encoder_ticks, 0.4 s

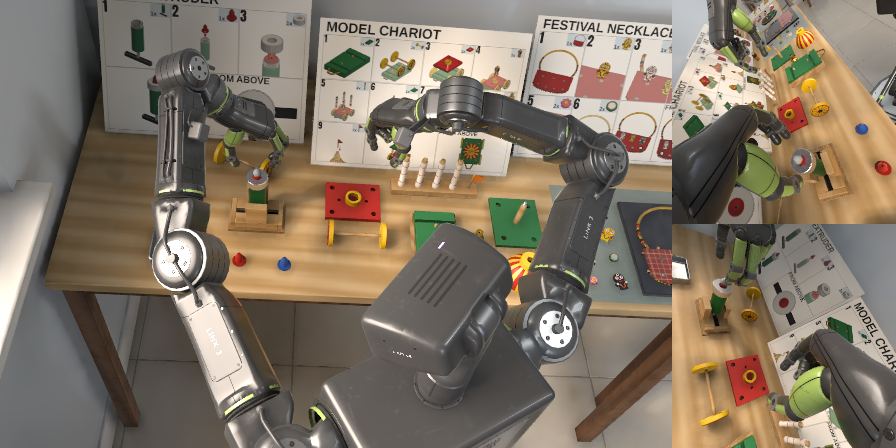R joints 113 53 -75 112 -91 90 -134, 446 -184 204, 0 1 -100, 97 26 0, 20, tips 15 22 124, 15 71 125, 6 43 74, -10 40 66, -21 39 60. L joints 100 3 -55 31 104 -108 -69, 547 23 180, -1 -1 -100, 36 93 -1, 50, tips 15 -14 125, 24 -80 126, 6 -80 125, -10 -40 66, -21 -39 60. Torso joints 223. Base. Camera -202 369 1132, 48 -35 -81, -49 -87 9
3336,2649,1199,3320,1018,3067,523,20,15,22,124,15,71,125,6,43,74,-10,40,66,-21,39,60,3191,2078,1422,2404,3230,816,1258,50,15,-14,125,24,-80,126,6,-80,125,-10,-40,66,-21,-39,60,223,0,0,2048

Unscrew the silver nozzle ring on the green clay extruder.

3336,2649,1199,3320,1018,3067,523,20,15,22,124,15,71,125,6,44,75,-10,40,67,-21,39,60,3175,2085,1423,2424,3226,825,1262,46,15,-20,124,24,-76,126,6,-77,125,-10,-40,66,-21,-39,59,223,0,0,2048
